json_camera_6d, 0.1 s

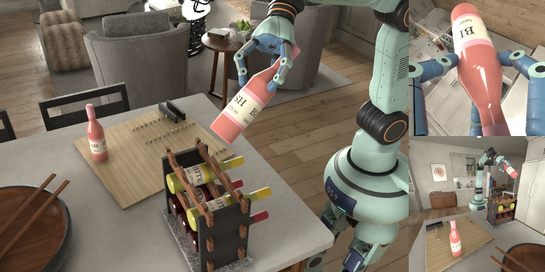R 116 -103 783, -30 94 -18, 95 31 3, 55, tips 0 -35 145, 33 20 146, -28 17 146. Base. Camera 954, -2 -80 -60
{"arm": {"position": [0.116, -0.103, 0.783], "rotation": [-0.081, 0.161, 0.984, 0.950, 0.310, 0.028], "gripper": 0.055, "thumb": [0.000, -0.035, 0.145], "index": [0.033, 0.020, 0.146], "middle": [-0.028, 0.017, 0.146]}, "base": [0.000, 0.000, 0.000]}

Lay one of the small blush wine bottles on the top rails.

{"arm": {"position": [0.136, -0.084, 0.749], "rotation": [-0.222, 0.075, 0.972, 0.922, 0.341, 0.184], "gripper": 0.040, "thumb": [0.000, -0.009, 0.135], "index": [-0.010, -0.002, 0.122], "middle": [0.012, 0.000, 0.122]}, "base": [0.000, 0.000, 0.000]}
